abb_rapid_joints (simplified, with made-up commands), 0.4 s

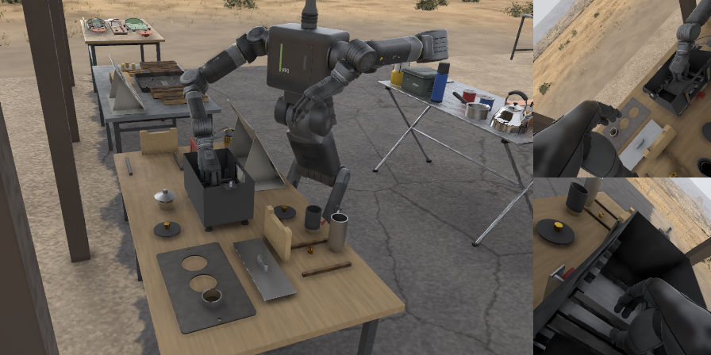R joints 52 34 -82 87 64 -38 -8, 458 -69 86, 0 0 -100, 51 86 0, 22, tips 15 28 124, 24 65 125, 6 65 125, -10 40 60, -22 40 55. L joints -36 113 39 99 125 -55 -28, 455 339 444, 0 0 -100, -70 71 0, 96, tips 15 12 123, 21 -106 124, 4 -106 125, -13 -107 122, -28 -104 102. Torso joints 380. Base. Camera 1535 970 883, -72 -53 -45, -61 79 4
T_ROB_R: MoveAbsJ [51.8,34.5,-81.7,86.9,63.7,-37.9,-8.0], v10, fine, tool0;
T_ROB_R: g_MoveTo 22.0;
T_ROB_R: Set_thumb [14.9,27.7,124.4];
T_ROB_R: Set_index [23.7,64.9,125.1];
T_ROB_R: Set_middle [5.9,64.6,125.2];
T_ROB_R: Set_ring [-9.7,40.3,60.4];
T_ROB_R: Set_little [-21.7,40.4,54.5];
T_ROB_L: MoveAbsJ [-36.0,112.7,39.2,98.8,124.8,-54.7,-28.5], v10, fine, tool0;
T_ROB_L: g_MoveTo 96.0;
T_ROB_L: Set_thumb [15.0,12.0,123.1];
T_ROB_L: Set_index [21.1,-105.7,124.2];
T_ROB_L: Set_middle [4.0,-106.2,125.3];
T_ROB_L: Set_ring [-12.6,-106.9,121.5];
T_ROB_L: Set_little [-28.2,-104.4,102.2];
Set_torso [380.4];
Set_base [0.0,0.0,0.0];

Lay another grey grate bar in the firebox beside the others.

T_ROB_R: MoveAbsJ [53.0,35.5,-81.1,89.7,63.3,-40.0,-6.2], v40, fine, tool0;
T_ROB_R: g_MoveTo 21.6;
T_ROB_R: Set_thumb [14.9,28.7,124.3];
T_ROB_R: Set_index [23.7,65.4,125.1];
T_ROB_R: Set_middle [5.9,64.8,125.2];
T_ROB_R: Set_ring [-9.7,40.5,64.1];
T_ROB_R: Set_little [-21.7,40.4,57.5];
